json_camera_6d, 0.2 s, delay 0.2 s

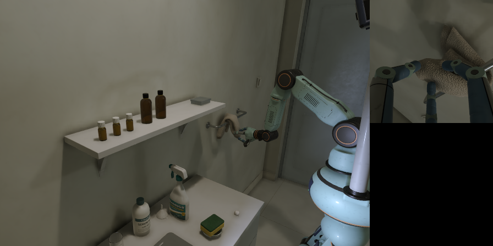R 369 77 1591, -53 3 84, -24 -96 -12, 45, tips 0 -30 147, 26 15 147, -26 15 146. Camera 809, 1 -95 -33
{"arm": {"position": [0.369, 0.077, 1.591], "rotation": [-0.810, 0.271, -0.520, -0.242, -0.962, -0.124], "gripper": 0.045, "thumb": [0.000, -0.030, 0.147], "index": [0.026, 0.015, 0.147], "middle": [-0.026, 0.015, 0.146]}}

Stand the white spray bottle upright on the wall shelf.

{"arm": {"position": [0.393, 0.080, 1.525], "rotation": [-0.811, 0.250, -0.529, -0.222, -0.968, -0.116], "gripper": 0.065, "thumb": [0.000, -0.041, 0.147], "index": [0.035, 0.021, 0.147], "middle": [-0.035, 0.020, 0.146]}}
